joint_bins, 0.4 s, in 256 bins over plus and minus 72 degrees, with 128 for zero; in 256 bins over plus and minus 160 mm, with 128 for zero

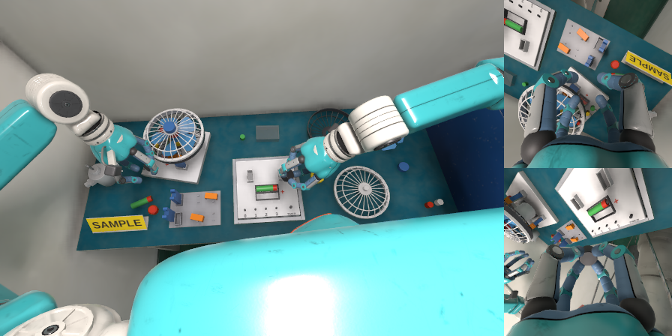R joints 70 39 -80 128 65 -54 -80, 287 9 194, -1 55 -84, -100 -9 -5, 19, tips 0 -16 122, 17 0 122, 0 17 122, -16 0 122. L joints 32 73 -33 114 96 -94 20, 340 347 195, -22 -22 -95, -91 40 12, 41, tips 0 27 123, 27 0 123, 0 -27 123, -27 0 123. Torso joints 517. Base. Camera 110 109 694, 38 -3 -93, -12 -99 -2

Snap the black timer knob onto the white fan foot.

144 109 113 121 134 109 110 10 128 128 128 128 128 128 128 128 128 128 128 128 116 132 121 119 111 135 107 83 128 128 128 128 128 128 128 128 128 128 128 128 128 128 128 128
